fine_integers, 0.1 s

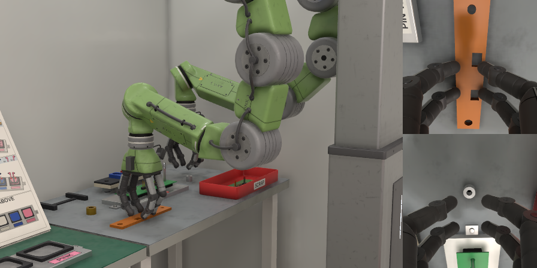R 487 -192 58, 0 0 -100, -100 0 0, 27, tips 18 -22 147, 18 22 146, -18 22 146, -18 -22 146. L 374 166 19, 0 0 -100, -100 1 0, 19, tips 19 16 146, 18 -19 147, -18 -19 147, -18 19 147. Base. Camera -468 1256 407, 52 -84 -15, -85 -53 0
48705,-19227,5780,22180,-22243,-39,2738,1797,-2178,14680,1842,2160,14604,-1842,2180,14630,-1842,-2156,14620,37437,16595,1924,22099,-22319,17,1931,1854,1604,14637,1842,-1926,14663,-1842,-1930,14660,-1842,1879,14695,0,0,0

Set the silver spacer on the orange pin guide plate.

48737,-19217,5768,22180,-22243,-46,2754,1799,-2175,14685,1842,2195,14614,-1842,2215,14640,-1842,-2191,14629,37514,16645,3081,22094,-22326,28,445,1854,355,14134,1842,124,13863,-1842,121,13861,-1842,-321,13844,9,-2,0
